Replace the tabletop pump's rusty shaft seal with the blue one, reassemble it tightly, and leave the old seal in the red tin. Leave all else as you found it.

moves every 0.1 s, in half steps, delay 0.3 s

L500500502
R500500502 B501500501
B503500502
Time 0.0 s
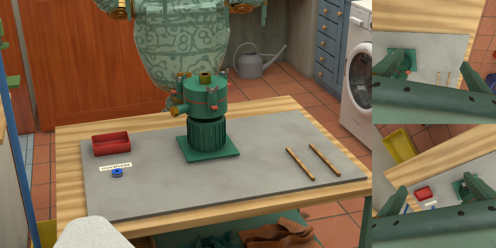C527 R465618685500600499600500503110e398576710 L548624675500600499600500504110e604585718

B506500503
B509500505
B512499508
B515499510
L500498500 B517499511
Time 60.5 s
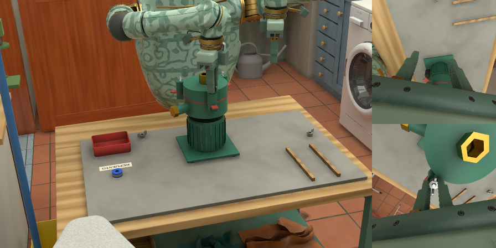C527 R515649596500600500521500598016e451605629 L565637629500600500484500401058e613594681

R498500498498378500500
R498500498498378500500
R498500498498380500500
R498500498498380500500
R498500498498378500500
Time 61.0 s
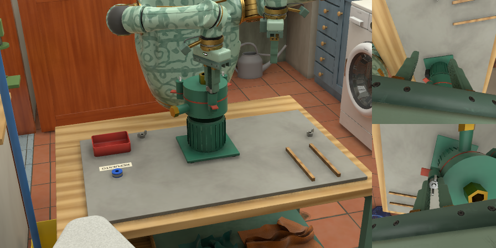C527 R515649597500600500421500561016e451601630 L565637629500600500484500401058e613594681

R498500498498380500500
R498500498498380500500
R498500498498378500500
R500500498498378498500
R500500498498380498500
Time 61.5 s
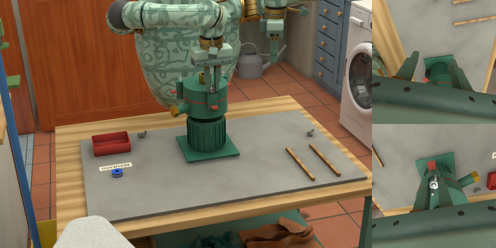C527 R514649597500600500406500467016e451598631 L565637629500600500484500401058e613594681

R500500498500380500500
R500500498500378500500
R500500498498378500500
R500500498498378500500
R500500500500378500500
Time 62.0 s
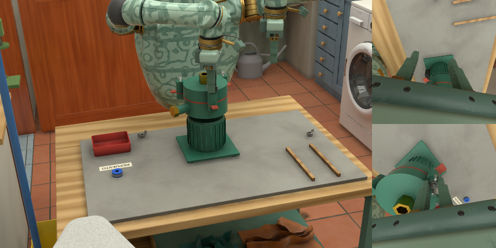C527 R514649596500600500499500400016e451595632 L565637629500600500484500401058e613594681

R500500500500380500500
R500500500500382498500
R500500500500382498500
R500500500500396500500
R498500500498412500500
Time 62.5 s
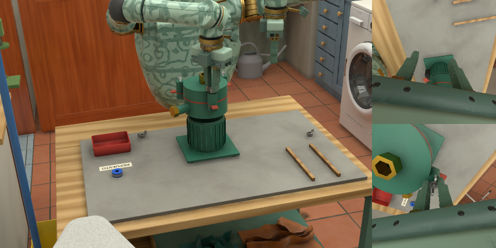C527 R514649596499600500590500457016e452594632 L565637628500600500484500401058e613594681

R498500500498448500500
R498500500500482500500
hold
hold
R498500500500500500532
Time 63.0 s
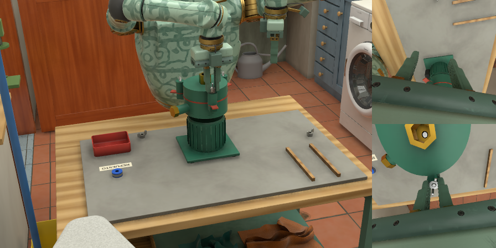C527 R515649596500600500596500529016e452593633 L565637629500600500484500401058e613594681

hold
hold
hold
R502498502500510500500
R500498502500550500500
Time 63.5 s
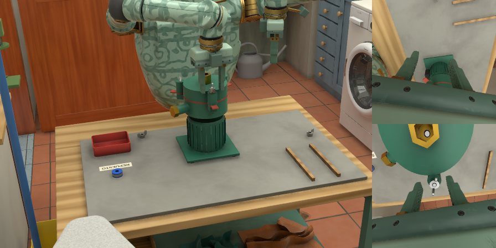C527 R514649596500600500596500529048e452593633 L565637628500600500484500401058e613594681

R500498502500594500500
R500498502500614500500
R500500502500618500500e499512494
R500500500500620500500
R500500500500618500500
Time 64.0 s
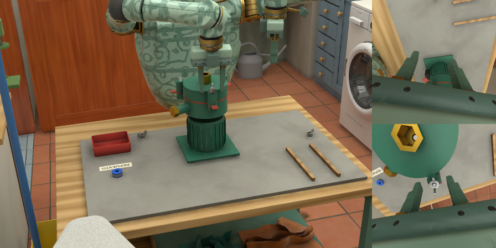C527 R514649596500600500600500493048e452593633 L565637628500600500484500401058e613594681

R500498502500620500500
R500498502500622500500
R500498502500620500500
R500500502500620500500
R500500502500620500500
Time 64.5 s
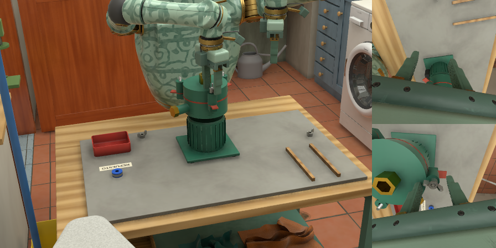C527 R514649596500600500527500404048e451596632 L565637628500600500484500401058e613594681

R500500500500618500500
R500498500500618500500e501516494
R500498502500620500500
R500500502500620500500
R500500502500618500500
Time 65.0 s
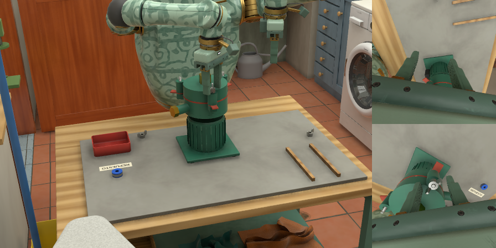C527 R514649596500600500425500433048e451598631 L565637628500600500484500401058e613594681

R500498502500618500500
R500498500500620500500
R500500500502618500500
R500500502502618500500
R500498502500620500500
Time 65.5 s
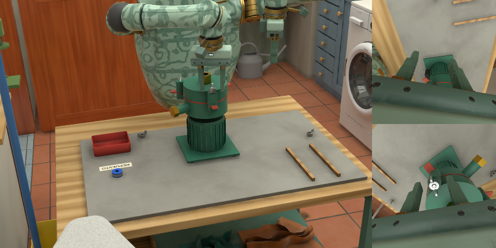C527 R514649596500600499408501538048e450601630 L565637628500600500484500401058e613594681

R500498502500616500500
R500500502500592500500
R500500500500562500460
R500500502500532500460
R500498502500510500460
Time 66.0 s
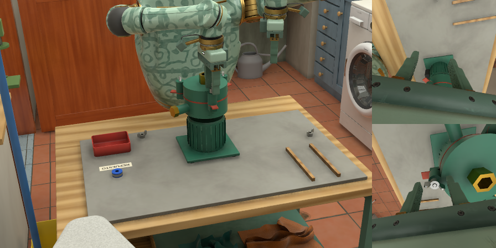C527 R514649596500600500490500599048e451604629 L565637628500600500484500401058e613594681

R498498500500500502490
R498498500500492502490
R498498500500450500490
R498498500500404500500
R498498500500382500500
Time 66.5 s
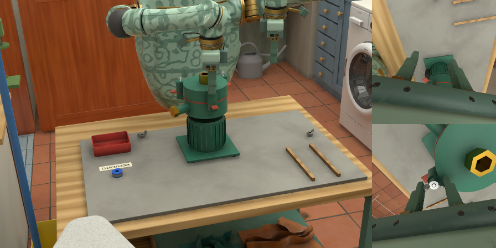C527 R515649596500600500510500600037e451604629 L565637628500600500484500401058e613594681

R498498498500380500500
R498498498500378500500
R498498498498378500500
R498498498498380500500
R498498498500378500500
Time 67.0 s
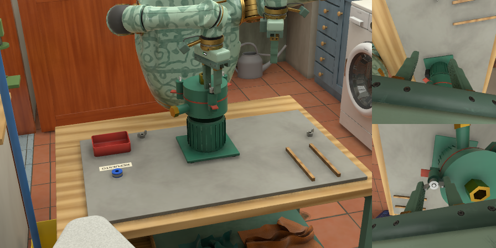C527 R515649596500600500428500569037e451600630 L565637629500600500484500401058e613594681

R498498498498378498500
R498498498498378498500
R498498498500380500500
R500498498500378498500
R500498498500376498500
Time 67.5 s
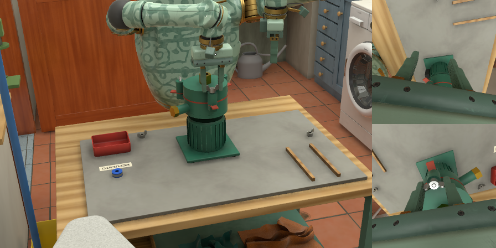C527 R514649596500600500406500466037e451597631 L565637629500600500484500401058e613594681

R500498498500378498500
R500498498500378498500
R500498498500378498500
R500498498500378498500
R500498500500380500500
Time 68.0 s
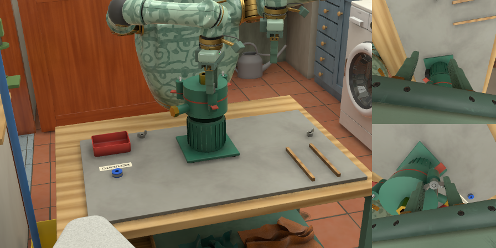C527 R514649596499600500478500402037e452596632 L565637629500600500484500401058e613594681

R500498500500378500500
R500498500500378500500
R498498500500378500500
R498498500500384500500
R498498500500408500500
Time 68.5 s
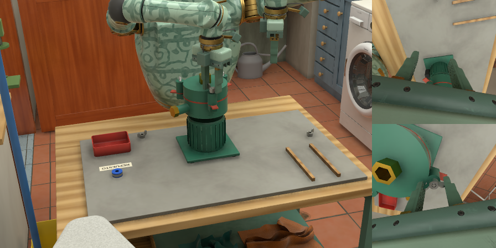C527 R514649596500600500578500438037e452594632 L565637628500600500484500401058e613594681

R498498500500436500500
R498498500500466500500
hold
hold
R498498500500502500511
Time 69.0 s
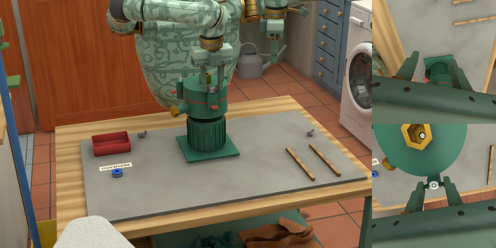C527 R515649596499600500596501527037e452593633 L565637628500600500484500401058e613594681

hold
hold
hold
R500500502500508500500
R500500502500546500500
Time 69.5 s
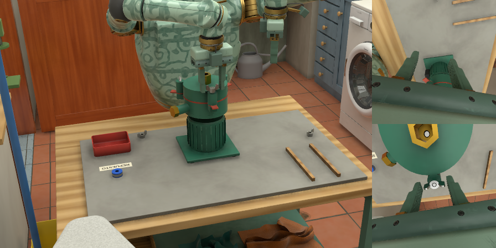C527 R514648596499600500596501528048e452593633 L565637628500600500484500401058e613594681

R500498500500590500500
R500498500500610500500
R502500502500614500500e495510497
R500498502500614500500
R500498502500614500500
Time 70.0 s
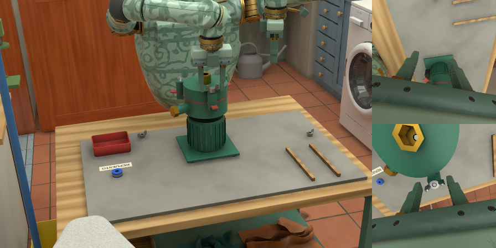C527 R514648596499600500599501484048e452593633 L565637628500600500484500401058e613594681

R500500502500612500500
R500500500500614500500
R500500500500616500500
R500498502500614500500
R500498502500614500500
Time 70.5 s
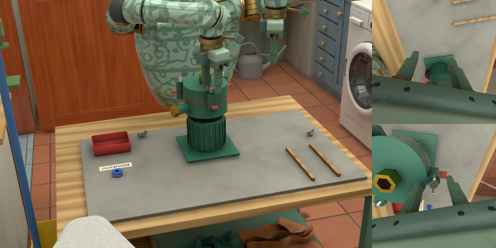C527 R514649596500600500533501406048e451595632 L565637628500600500484500401058e613594681

R500500502500614502500
R500500502500614502500e497514497
R502498502500616500500
R500498502500614500500
R498498500500614500500
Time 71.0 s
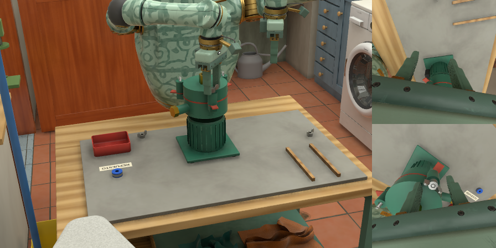C527 R514649596500600500433500426048e451597631 L565637628500600500484500401058e613594681

R500498502500614500500
R500500502500614500500
R500500500500614502500
R500500502500608500500
R500498502500576500500
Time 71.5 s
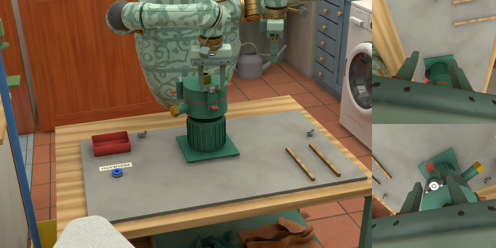C527 R514648596500600500401500513048e451599630 L565637628500600500484500401058e613594681

R500498502500542500460
R500500500500516500460
R500500502500504500466
hold
R500500500500490500500
